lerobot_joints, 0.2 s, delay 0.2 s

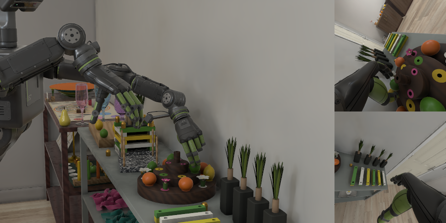R joints 78 87 -52 109 -103 84 -147, 433 -454 318, 0 0 -100, 98 -22 0, 96, tips 15 -12 123, 21 106 124, 4 106 125, -13 107 122, -28 104 102. L joints 81 7 -94 53 102 -37 -52, 636 -77 107, 36 -4 -93, -12 99 -8, 45, tips 15 -17 124, 23 -76 125, 6 -77 125, -10 -41 62, -22 -40 55. Torso joints 425. Base. Camera 584 -1655 580, -2 98 -19, 100 2 1
{"right_j1.pos": 78.3, "right_j2.pos": 86.7, "right_j3.pos": -52.0, "right_j4.pos": 109.5, "right_j5.pos": -102.7, "right_j6.pos": 84.3, "right_j7.pos": -146.5, "right_grip.pos": 100, "right_thumb_x.pos": 15.0, "right_thumb_y.pos": -12.0, "right_thumb_z.pos": 123.1, "right_index_x.pos": 21.1, "right_index_y.pos": 105.6, "right_index_z.pos": 124.2, "right_middle_x.pos": 4.0, "right_middle_y.pos": 106.3, "right_middle_z.pos": 125.3, "right_ring_x.pos": -12.5, "right_ring_y.pos": 106.7, "right_ring_z.pos": 121.6, "right_little_x.pos": -28.1, "right_little_y.pos": 104.4, "right_little_z.pos": 102.2, "left_j1.pos": 81.4, "left_j2.pos": 6.6, "left_j3.pos": -94.1, "left_j4.pos": 53.0, "left_j5.pos": 102.3, "left_j6.pos": -36.7, "left_j7.pos": -51.6, "left_grip.pos": 47, "left_thumb_x.pos": 14.7, "left_thumb_y.pos": -16.6, "left_thumb_z.pos": 124.2, "left_index_x.pos": 23.2, "left_index_y.pos": -76.5, "left_index_z.pos": 125.4, "left_middle_x.pos": 6.0, "left_middle_y.pos": -76.6, "left_middle_z.pos": 125.1, "left_ring_x.pos": -10.3, "left_ring_y.pos": -41.1, "left_ring_z.pos": 61.6, "left_little_x.pos": -21.6, "left_little_y.pos": -40.2, "left_little_z.pos": 55.1, "t1.pos": 425.4, "forward.pos": 0.0, "left.pos": 0.0, "turn_left.pos": 0.0}

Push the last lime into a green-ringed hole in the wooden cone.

{"right_j1.pos": 78.2, "right_j2.pos": 86.8, "right_j3.pos": -52.1, "right_j4.pos": 109.7, "right_j5.pos": -102.8, "right_j6.pos": 84.0, "right_j7.pos": -146.4, "right_grip.pos": 100, "right_thumb_x.pos": 14.9, "right_thumb_y.pos": -12.0, "right_thumb_z.pos": 123.1, "right_index_x.pos": 21.1, "right_index_y.pos": 105.6, "right_index_z.pos": 124.2, "right_middle_x.pos": 3.9, "right_middle_y.pos": 106.3, "right_middle_z.pos": 125.3, "right_ring_x.pos": -12.6, "right_ring_y.pos": 106.7, "right_ring_z.pos": 121.6, "right_little_x.pos": -28.2, "right_little_y.pos": 104.3, "right_little_z.pos": 102.2, "left_j1.pos": 87.7, "left_j2.pos": 13.6, "left_j3.pos": -95.2, "left_j4.pos": 65.2, "left_j5.pos": 99.4, "left_j6.pos": -38.6, "left_j7.pos": -41.4, "left_grip.pos": 46, "left_thumb_x.pos": 14.6, "left_thumb_y.pos": -17.6, "left_thumb_z.pos": 124.2, "left_index_x.pos": 23.2, "left_index_y.pos": -76.9, "left_index_z.pos": 125.3, "left_middle_x.pos": 6.0, "left_middle_y.pos": -75.6, "left_middle_z.pos": 125.1, "left_ring_x.pos": -10.3, "left_ring_y.pos": -41.4, "left_ring_z.pos": 64.5, "left_little_x.pos": -21.5, "left_little_y.pos": -40.0, "left_little_z.pos": 57.7, "t1.pos": 427.1, "forward.pos": 0.0, "left.pos": 0.1, "turn_left.pos": 0.0}
